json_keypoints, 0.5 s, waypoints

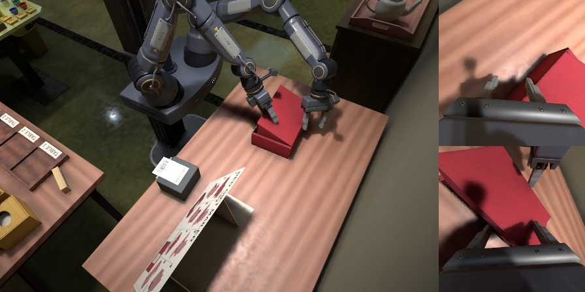R 502 -50 109, 50 1 -87, 72 -56 41, 92. L 667 10 68, 15 -37 -92, -75 -65 14, 60. Base. Camera 739 -731 955, -33 45 -83, 86 50 -7
{"right": {"points": [441.4, -50.6, 213.1, 461.4, -18.7, 86.2, 541.7, -81.2, 132.3]}, "left": {"points": [648.8, 54.3, 177.8, 636.6, -15.8, 73.3, 696.4, 36.0, 62.1]}, "base": [0.0, 0.0, 0.000]}

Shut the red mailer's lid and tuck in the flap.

{"right": {"points": [415.0, -50.8, 190.8, 435.3, -18.7, 64.1, 514.7, -81.4, 109.6]}, "left": {"points": [647.6, 53.2, 177.1, 634.7, -16.8, 72.5, 694.8, 34.9, 61.2]}, "base": [0.1, 0.0, 0.000]}
